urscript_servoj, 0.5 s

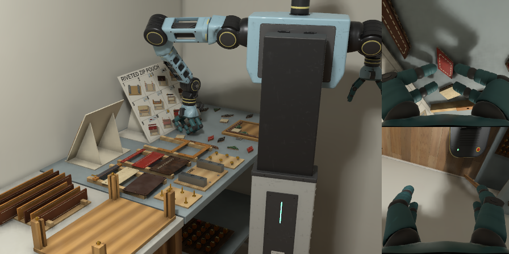R joints 29 85 -42 142 78 -86 -35, 305 -274 195, 0 0 -100, 0 100 0, 112, tips 19 -66 131, 19 66 131, -19 66 131, -19 -66 131. L joints 21 94 -77 114 -116 44 -85, 226 442 -1, -8 4 -100, -47 -88 0, 26, tips 19 21 109, 19 -21 109, -19 -21 109, -19 21 109. Torso joints 842. Base. Camera -1571 -73 739, 90 25 -35, 27 -96 0
servoj([0.5080, 1.4911, -0.7247, 2.4821, 1.3579, -1.4959, -0.6050]) # right
rq_move(0) # right
set_thumb([0.019, -0.066, 0.131]) # right
set_index([0.019, 0.066, 0.131]) # right
set_middle([-0.019, 0.066, 0.131]) # right
set_ring([-0.019, -0.066, 0.131]) # right
servoj([0.3678, 1.6436, -1.3463, 1.9951, -2.0194, 0.7624, -1.4887]) # left
rq_move(196) # left
set_thumb([0.019, 0.021, 0.109]) # left
set_index([0.019, -0.021, 0.109]) # left
set_middle([-0.019, -0.021, 0.109]) # left
set_ring([-0.019, 0.021, 0.109]) # left
set_torso([0.842])
set_base([0.000, 0.000, 0.0000])

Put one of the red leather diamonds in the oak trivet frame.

servoj([0.3671, 1.6421, -1.3470, 1.9938, -2.0222, 0.7610, -1.4872]) # left
rq_move(221) # left
set_thumb([0.019, 0.014, 0.109]) # left
set_index([0.019, -0.015, 0.109]) # left
set_middle([-0.019, -0.015, 0.109]) # left
set_ring([-0.019, 0.015, 0.109]) # left
set_base([0.000, 0.000, -0.0004])
